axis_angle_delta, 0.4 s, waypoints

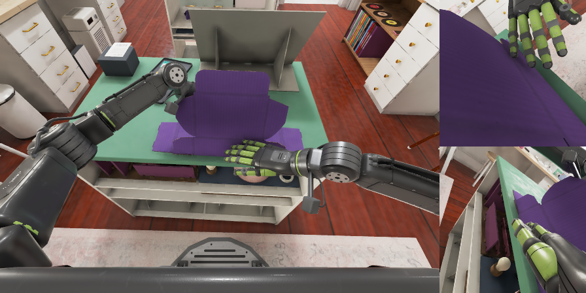R 332 -105 737, 10 16 -98, 46 87 19, 30, tips 56 104 75, 27 143 97, 4 153 102, -18 145 98, -43 125 82. L 487 16 736, -10 -4 -99, 10 99 -5, 0, tips 33 -78 94, 29 -110 121, 6 -40 64, -9 -38 59, -21 -37 55. Base. Head 0 55. Camera 91 -1 1228, 58 0 -82, 0 -100 0

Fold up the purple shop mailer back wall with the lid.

right position: -0.3 -0.9 0.0; rotation: 0.14 0.17 0.98 3.5; gripper: 2.9; thumb: 0.0 0.0 0.0; index: 0.0 0.0 0.0; middle: 0.0 0.0 0.0; ring: 0.0 0.0 0.0; little: 0.2 -0.2 0.1
left position: 0.0 0.3 -1.0; rotation: 1.00 -0.05 0.02 2.3; thumb: 0.1 0.0 0.0; index: -0.2 0.9 0.3; middle: 0.0 0.0 0.0; ring: 0.0 0.0 0.0; little: 0.0 0.0 0.0
base: 0.0 0.0 0.0
